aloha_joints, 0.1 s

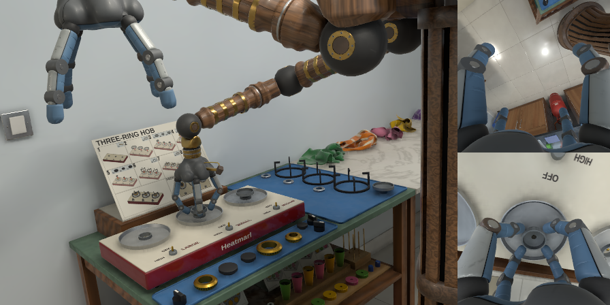R joints 23 72 -100 85 73 -79 26, 699 -20 104, 0 0 -100, 78 63 0, 58, tips 0 -39 178, 39 0 178, 0 39 178, -39 0 178. L joints -6 113 72 116 -118 -96 -25, 359 626 580, 0 0 -100, 0 -100 0, 195, tips 0 110 179, 110 0 179, 0 -110 179, -110 0 179. Torso joints 444. Base. Camera -171 1145 661, 51 -82 -25, -86 -51 -10
[-0.102, 1.965, 1.249, 2.017, -2.061, -1.671, -0.436, 1.00, 0.000, 0.110, 0.179, 0.110, 0.000, 0.179, 0.000, -0.110, 0.179, -0.110, 0.000, 0.179, 0.400, 1.263, -1.740, 1.478, 1.272, -1.382, 0.451, 0.30, 0.000, -0.039, 0.178, 0.039, 0.000, 0.178, 0.000, 0.039, 0.178, -0.039, 0.000, 0.178, 0.444, 0.000, 0.000, 0.000]

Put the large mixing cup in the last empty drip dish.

[-0.102, 1.966, 1.249, 2.018, -2.061, -1.671, -0.436, 1.00, 0.000, 0.110, 0.179, 0.110, 0.000, 0.179, 0.000, -0.110, 0.179, -0.110, 0.000, 0.179, 0.430, 1.282, -1.725, 1.535, 1.281, -1.411, 0.468, 0.42, 0.000, -0.054, 0.179, 0.054, 0.000, 0.179, 0.000, 0.054, 0.179, -0.054, 0.000, 0.179, 0.444, 0.000, 0.000, 0.000]
